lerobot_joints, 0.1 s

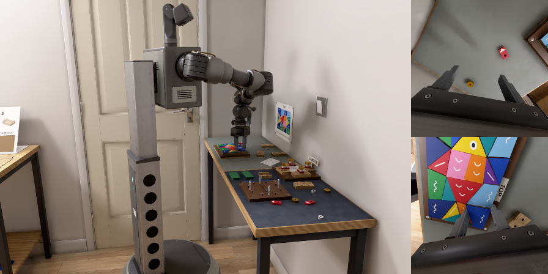R joints 79 -2 -112 86 -68 -10 77, 449 -3 43, 0 0 -100, 98 19 0, 48. L joints 88 19 -118 61 -63 11 55, 629 260 94, 0 0 -100, -98 -17 0, 90. Torso joints 839. Base. Camera -476 -1504 527, 41 88 -23, 90 -43 -1
{"right_j1.pos": 78.6, "right_j2.pos": -1.9, "right_j3.pos": -111.6, "right_j4.pos": 85.8, "right_j5.pos": -67.9, "right_j6.pos": -10.1, "right_j7.pos": 77.0, "right_grip.pos": 44, "left_j1.pos": 87.6, "left_j2.pos": 19.2, "left_j3.pos": -118.1, "left_j4.pos": 60.8, "left_j5.pos": -63.4, "left_j6.pos": 11.4, "left_j7.pos": 55.0, "left_grip.pos": 82, "t1.pos": 839.4, "forward.pos": 0.0, "left.pos": 0.0, "turn_left.pos": 0.0}

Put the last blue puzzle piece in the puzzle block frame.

{"right_j1.pos": 78.5, "right_j2.pos": -1.7, "right_j3.pos": -111.7, "right_j4.pos": 85.7, "right_j5.pos": -67.8, "right_j6.pos": -10.2, "right_j7.pos": 76.9, "right_grip.pos": 57, "left_j1.pos": 87.6, "left_j2.pos": 19.2, "left_j3.pos": -118.1, "left_j4.pos": 60.8, "left_j5.pos": -63.4, "left_j6.pos": 11.4, "left_j7.pos": 55.0, "left_grip.pos": 82, "t1.pos": 839.4, "forward.pos": 0.0, "left.pos": 0.0, "turn_left.pos": 0.0}
